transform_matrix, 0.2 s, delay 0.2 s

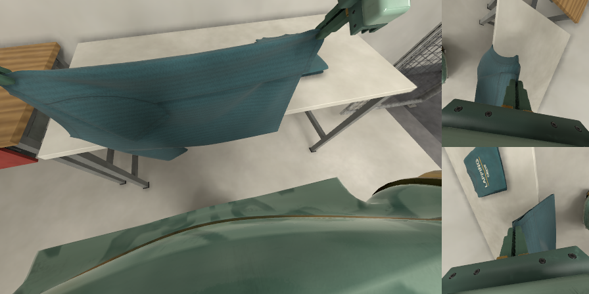R 449 -311 343, 52 0 -85, -85 0 -52, 3. L 451 314 339, 53 1 -85, 85 -1 53, 3. Base. Camera 142 -14 515, 43 -10 -90, -22 -97 0
right matrix: -0.004 -0.852 0.524 0.449 -1.000 0.005 0.000 -0.311 -0.002 -0.524 -0.852 0.343; gripper: 0.003
left matrix: 0.005 0.850 0.527 0.451 1.000 -0.009 0.005 0.314 0.009 0.526 -0.850 0.339; gripper: 0.003
base: 0.000 0.000 0.000

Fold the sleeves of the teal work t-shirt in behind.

right matrix: -0.004 -0.848 0.529 0.499 -1.000 0.005 -0.001 -0.311 -0.002 -0.529 -0.849 0.332; gripper: 0.001
left matrix: 0.002 0.849 0.528 0.501 1.000 -0.007 0.007 0.313 0.010 0.528 -0.849 0.329; gripper: 0.002
